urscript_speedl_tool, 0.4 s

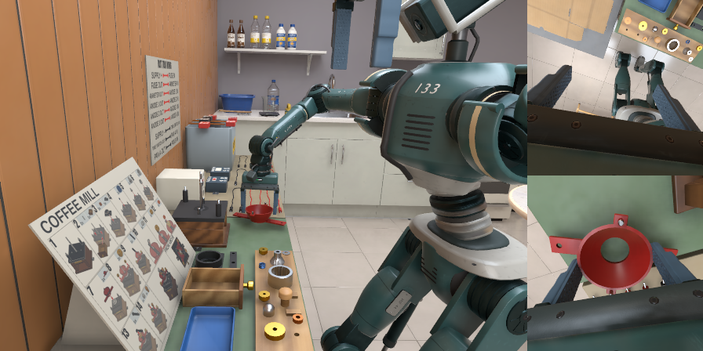R -2 413 1090, 0 100 0, -100 0 8, 90. L 112 -25 451, 0 100 0, -16 0 99, 110. Base. Camera 1224, 1 26 96, 100 -3 0

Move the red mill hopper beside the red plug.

speedl(in_tool([-0.038, -0.003, 0.018, 0.00, 0.00, -0.43]), a=5) # right
rq_move(69) # right
speedl(in_tool([0.000, 0.000, 0.000, 0.00, 0.00, 0.00]), a=5) # left
rq_move(0) # left
set_base([0.000, 0.000, 0.000])
